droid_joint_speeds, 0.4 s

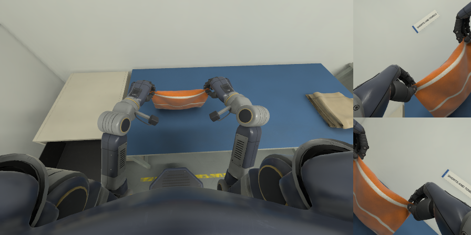R joints 8 0 2 131 30 -63 -23, 469 -164 492, 56 18 -81, 77 25 59, 0, tips 17 45 121, 20 59 126, 4 53 124, -12 50 122, -28 51 109. L joints -10 -1 -3 132 6 -58 -5, 464 89 493, 56 -18 -81, -77 25 -59, 0, tips 19 -47 121, 19 -61 126, 5 -55 125, -12 -50 122, -28 -52 109. Torso joints 648. Base. Head -3 60. Camera 98 -4 904, 49 -2 -87, -5 -100 0

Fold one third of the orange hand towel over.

[0.05, -0.63, 0.10, 0.07, 0.40, 0.31, -0.51, 1.00, 0.000, 0.000, 0.000, 0.000, 0.000, 0.000, 0.000, 0.000, 0.000, 0.000, 0.000, 0.000, 0.000, 0.000, 0.000, -0.02, -0.65, 0.01, 0.08, 0.14, 0.48, -0.20, 1.00, 0.000, 0.000, 0.000, 0.000, 0.000, 0.000, 0.000, 0.000, 0.000, 0.000, 0.000, 0.000, 0.000, 0.000, 0.000, 0.000, 0.000, 0.000, 0.000, 0.00, 0.00]
